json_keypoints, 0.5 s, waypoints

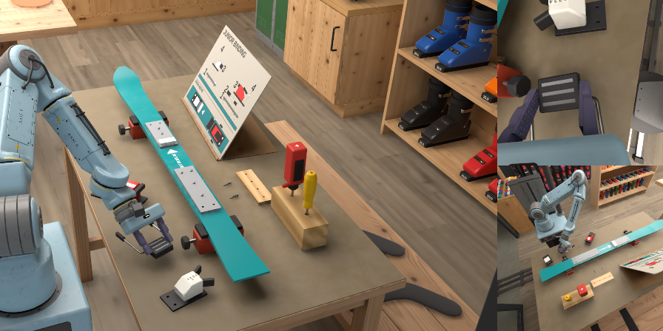R 357 49 50, 27 -71 -65, -93 -36 0, 53. Base. Camera 38 -1106 1069, 37 75 -55, 91 -41 5
{"arm": {"points": [324.2, 134.3, 127.7, 390.9, 62.3, 49.6, 322.5, 36.1, 49.6]}, "base": [0.0, 0.0, 0.000]}

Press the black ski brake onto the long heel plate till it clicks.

{"arm": {"points": [354.1, 154.0, 189.5, 433.1, 121.9, 99.1, 389.0, 75.9, 99.4]}, "base": [0.0, 0.2, 0.000]}
